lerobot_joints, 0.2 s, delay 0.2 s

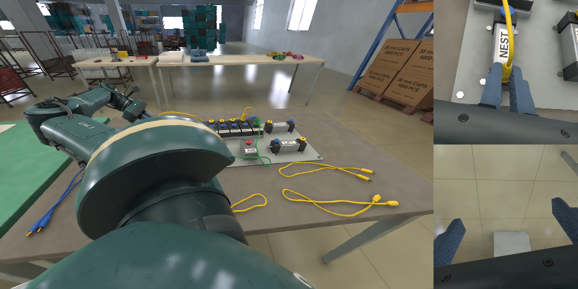R joints 114 93 -71 109 -82 112 -162, 335 -471 266, 34 0 -94, -1 100 0, 110. L joints 90 134 -99 54 144 -96 76, 26 701 83, 71 -30 -64, -38 -92 1, 11. Torso joints 258. Base. Head 68 39. Camera 62 79 417, 29 72 -63, 93 -38 0
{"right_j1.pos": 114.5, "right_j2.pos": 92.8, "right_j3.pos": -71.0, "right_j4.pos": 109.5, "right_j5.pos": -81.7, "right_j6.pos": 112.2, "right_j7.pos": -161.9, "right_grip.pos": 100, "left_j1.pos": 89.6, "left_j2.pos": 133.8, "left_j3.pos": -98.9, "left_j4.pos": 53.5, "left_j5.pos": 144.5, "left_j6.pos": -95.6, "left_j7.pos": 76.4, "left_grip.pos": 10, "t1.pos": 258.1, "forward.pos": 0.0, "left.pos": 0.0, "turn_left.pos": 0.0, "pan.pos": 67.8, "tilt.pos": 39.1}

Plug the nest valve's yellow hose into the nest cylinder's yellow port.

{"right_j1.pos": 114.4, "right_j2.pos": 93.0, "right_j3.pos": -71.1, "right_j4.pos": 109.4, "right_j5.pos": -81.7, "right_j6.pos": 112.0, "right_j7.pos": -162.1, "right_grip.pos": 100, "left_j1.pos": 89.5, "left_j2.pos": 134.0, "left_j3.pos": -98.5, "left_j4.pos": 53.5, "left_j5.pos": 144.9, "left_j6.pos": -96.0, "left_j7.pos": 76.6, "left_grip.pos": 0, "t1.pos": 259.0, "forward.pos": 0.0, "left.pos": 0.0, "turn_left.pos": 0.0, "pan.pos": 67.6, "tilt.pos": 39.1}
